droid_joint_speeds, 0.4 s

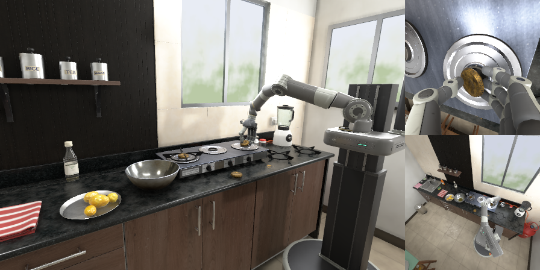R joints 59 68 -53 75 46 87 30, 158 -668 957, 30 0 -95, -95 -1 -30, 39, tips 0 -32 176, 30 28 178, 0 31 178, -30 29 178. Torso joints 861. Base. Camera 1310 498 1346, -53 -82 -21, -84 54 1

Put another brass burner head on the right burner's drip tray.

[-0.07, 0.03, -0.07, -0.02, -0.07, -0.03, 0.11, 0.64, 0.000, -0.013, 0.000, 0.000, 0.015, 0.000, 0.000, 0.018, 0.000, 0.000, 0.017, 0.000, 0.000, 0.000, 0.000, 0.000]
